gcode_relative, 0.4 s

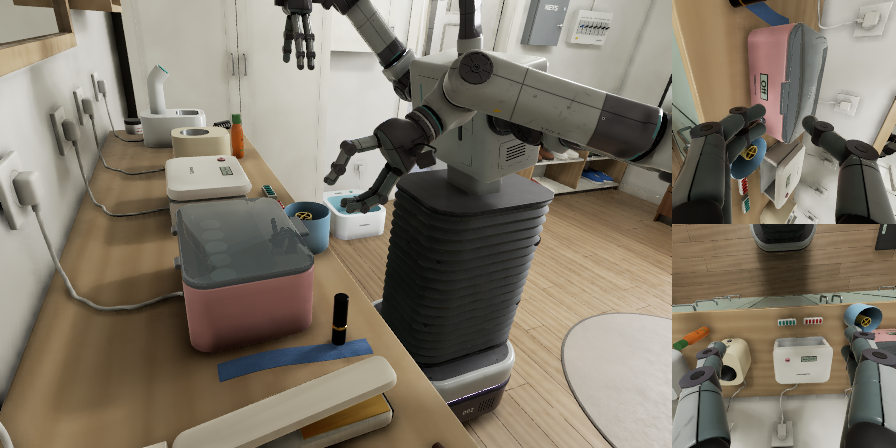R 563 -17 322, 0 0 -100, 0 100 0, 126, tips 0 -75 146, 12 74 147, -12 74 147. L 600 369 162, 80 1 -60, 60 1 80, 40, tips 0 29 146, 12 -28 147, -12 -28 147. Camera 842 894 392, -36 -82 -45, -92 38 6

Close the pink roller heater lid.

T1 G91 G1 X0.1 Y0.3 Z0.0
T2 G91 G1 X-14.0 Y-0.4 Z40.2 A0.0 B4.3 C0.1 S55.4
T2 M100 (thumb) 0.0 3.5 0.1
T2 M100 (index) 0.0 -3.5 0.1
T2 M100 (middle) 0.0 -3.3 0.1
